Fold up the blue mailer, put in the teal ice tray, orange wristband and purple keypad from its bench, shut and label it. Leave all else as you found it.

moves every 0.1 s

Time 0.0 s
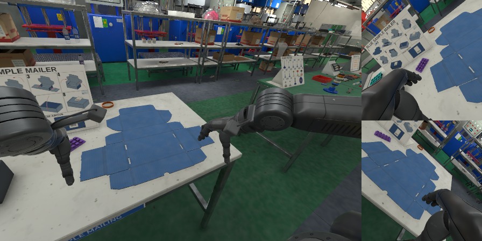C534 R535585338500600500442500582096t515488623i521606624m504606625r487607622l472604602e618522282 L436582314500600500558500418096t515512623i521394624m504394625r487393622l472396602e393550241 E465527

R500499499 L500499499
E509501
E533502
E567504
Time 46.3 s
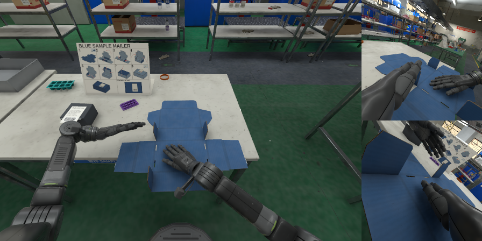C547 R499661324487598518440478577031t556604574i527644596m504656599r483646597l460623585e583629252 L450634342575551458444516419029t555396574i527357597m504347602r482355598l460376584e409619266 E500546

Rm501497503r500500499 L534488542488498487500
R503508498i500498502m501496504r500499501 L536490539487498488500
Rm501496504r500499501 L538494535488498489500
Ri500497503m501495505r500497503 L538504524492498492500
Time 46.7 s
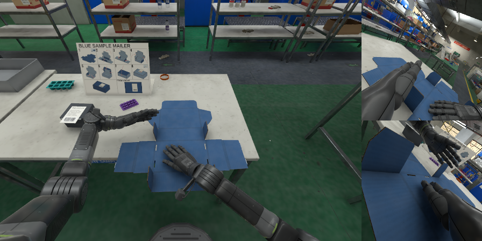C547 R499661324486597519440477577032t556604574i527645594m504657598r483647595l460623585e583629251 L465630357583529452448511416029t555396574i527357597m504347602r482355598l460376584e421614283 E500546

Ri500497504m501494505 L538516509496499496500
Rr499496504 L529519499
Rm501495504 L514510497500499500500
Ri500496505m501496502r499497503
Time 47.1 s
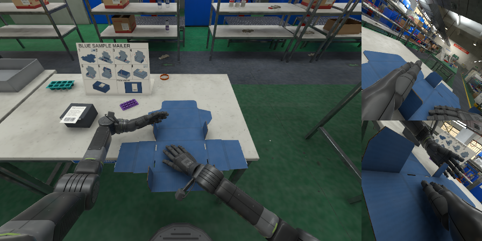C547 R498661324486597519440477577032t556604574i527646594m504656597r482647595l460623585e583629251 L475635357584526452448510415029t555396574i527357597m504347602r482355598l460376584e428614285 E500546

Rm501495504r499497504
Rm501495505 L500499500500500500500
Ri500494507m501494507
Rm501494508r500495506 L500499500
R502506498i499494507r500494506
Ri499494507m500494508r500494506
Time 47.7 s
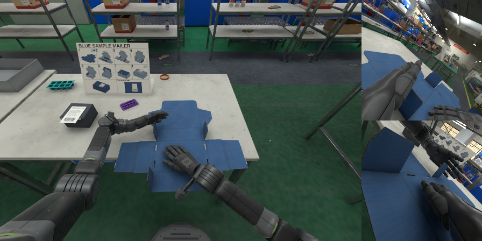C547 R498661324486597519440476577031t556604574i527645596m505655598r482646596l460623585e583629251 L474635357584526452449510415029t555396574i527357597m504347602r482355598l460376584e428614285 E500546

Ri499494507m500494508r500494506
Ri500494506m500494508 L499500499
Ri500494506m500493508r500494506
Rr500494507 L500499500
Rm500493508
R503508498m501493508
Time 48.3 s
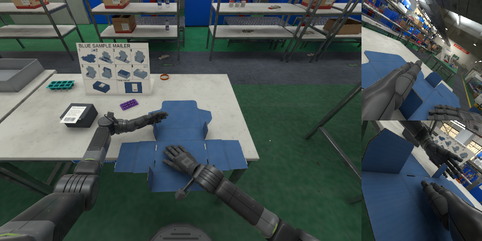C547 R498661324486597520440476577029t556604574i527643597m504654600r482644598l460623585e583629251 L474635357584526452449510415029t555396574i527357597m504347602r482355598l460376584e428614285 E500546

R503508503m501493509r500496505
R503508507
R502508506
R502508503m499492508
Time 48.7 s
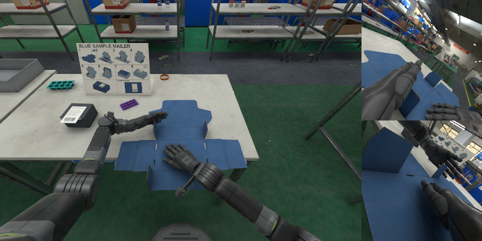C547 R498661326485597520440475576029t556604574i528642598m506654602r483644599l460623585e583629252 L474635357584526452449510415029t555396574i527357597m504347602r482355598l460376584e427614286 E500546

Rr499495505
Ri498497503
Rm498493507r498496504 L500500500
Rr498497503 L500502496
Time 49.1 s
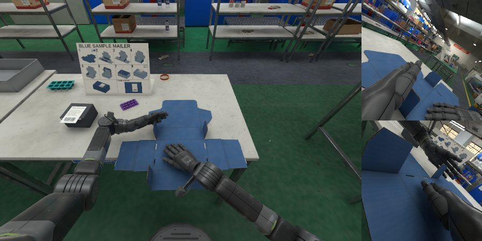C547 R498661326485597520440475576028t556604574i527642598m505653602r483643600l460623585e583629252 L474635357584526452448510415029t555396574i527357597m504347602r482355598l460376584e428615285 E500546

L500503492
Rr498497502 L500503490500501500500
L500503490501501500500
Rr499498501 L499501490507504501500l500501501
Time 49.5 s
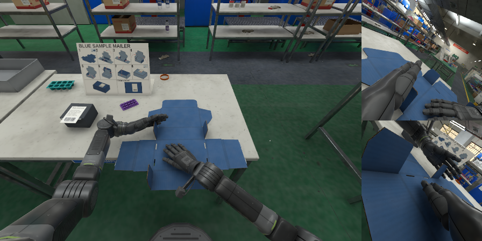C547 R498661326485597520440475576028t556604574i527642598m505653602r482643599l460623585e583629252 L474636354584527452448511415029t555396574i527357597m504347602r483355597l460375582e427617282 E500546

Ri499498502r499499501 L498500487513507503500
Rm498494507 L496499484516509504500
L496499483516509504500
Rm498493508 L496500483517509503500l501503503
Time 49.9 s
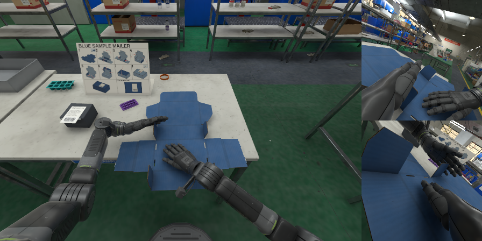C547 R498661326485597520440475576029t556604574i527643597m505654601r482644598l460623585e583629252 L472636348577541451439526425029t555396574i527357597m504347602r482354596l459375582e425618279 E500546

L496502482517509502500r500502502
Ri498497503m498493508 L496504481517509501500l503504505
Rm497492508 L497505480517508501500l503505506
L497507478516509501500r500501501l503506507
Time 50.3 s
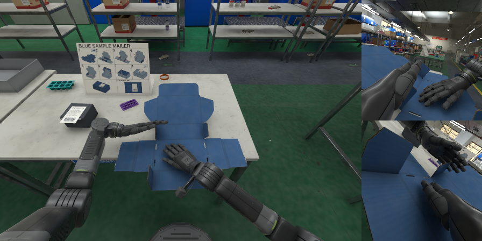C547 R498661326485597520440475576029t556604574i527643597m505654601r482644598l460623585e583629252 L470637343571554455431540440029t555396574i527357597m504347602r482356598l459375581e423620276 E500546

Ri498497504 L497509477515510501500r500499500l503506508
Ri499497504 L497511476512510501500r500499499l503507508
R503508501i499498503 L497513476510510501500
Ri499499502m498492509r500499502 L498515477506508502500l500507508
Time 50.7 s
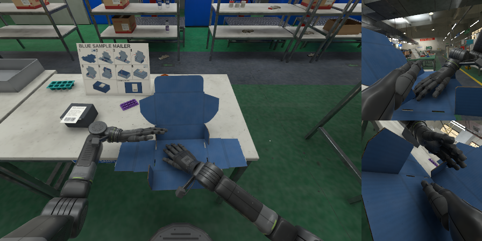C547 R498661326485597520440475576029t556604574i526643598m504654601r482644598l460623585e583629253 L468640334565565460424552462029t555396574i527357597m504347602r482357600l463376583e421622271 E500546

L499516479503506502500r500501500l499507508
Ri499498503 L500517483r500497496
Ri499495505m498492508 L501517487497502501500l498506507
Ri500498502r500499502 L501513493l496506506
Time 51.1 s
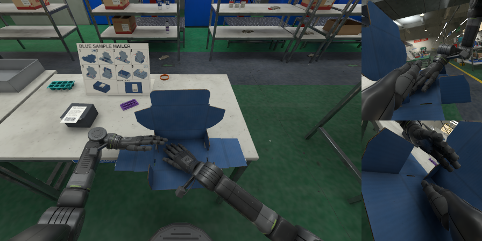C547 R498661327485597520440475576029t556604574i526643598m504654601r482645598l460623585e583629254 L468644328563568462422555470029t555396574i527357597m504347602r483358602l467376584e420625266 E500546

Ri500496504m498492508r500499501 Ll494506507
Ri500499501m498491509r500498502 Ll494508509
Ri500499501 Lr500501500l493508509
Rm498491510r500499501 Lr500497496l493510511
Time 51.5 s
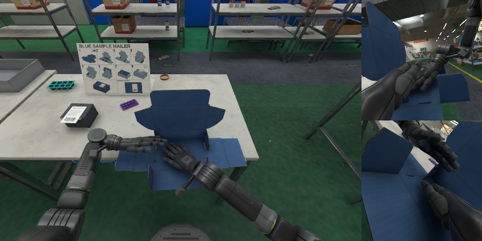C547 R498661327485597520440475576030t556604574i526643597m505654601r482645598l460623585e583629253 L468644327563568462422555470029t555396574i527357597m504347602r483360603l465373581e420625266 E500546

Re488506494 Ll493511511
Rm498490510e477511483 Lr499495494l492512512
Rm497491510e469513477 Ll492512511
R502508501m497490510e466511477 Ll491512511
